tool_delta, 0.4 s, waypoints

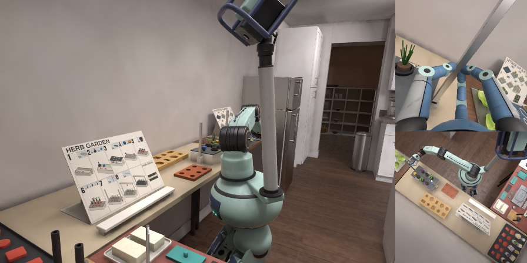R 237 331 1857, -83 0 56, 56 -3 83, 6, tips 0 -19 146, 4 5 145, -6 5 145. Base. Camera 517, 1 19 98, 100 -3 0

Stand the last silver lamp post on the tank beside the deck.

R489500500500500500520t500528484i472481473m529482474 B500500500
